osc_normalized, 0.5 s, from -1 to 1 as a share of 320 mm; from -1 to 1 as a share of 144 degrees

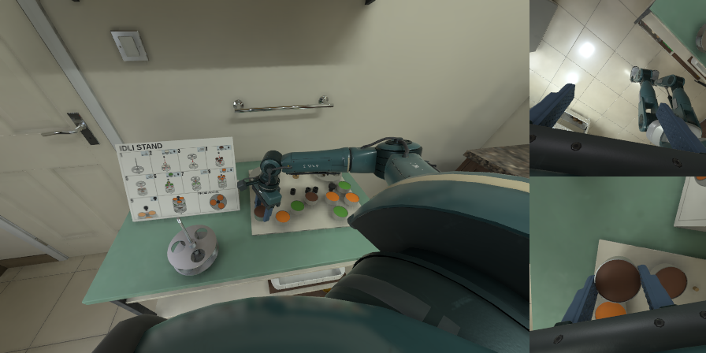R 430 -262 82, 2 18 -98, 100 -9 0, 54. L 277 401 502, 0 0 -100, 0 -100 0, 110. Base. Head -34 41. Camera 99 -48 598, 62 -42 -66, -56 -83 0

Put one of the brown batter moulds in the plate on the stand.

[0.076, 0.325, 0.087, 0.000, -0.001, 0.034, 0.21, 0.000, 0.000, 0.000, 0.000, 0.000, 0.000, -1.00, 0.000, 0.000, 0.000, 0.000, 0.000]
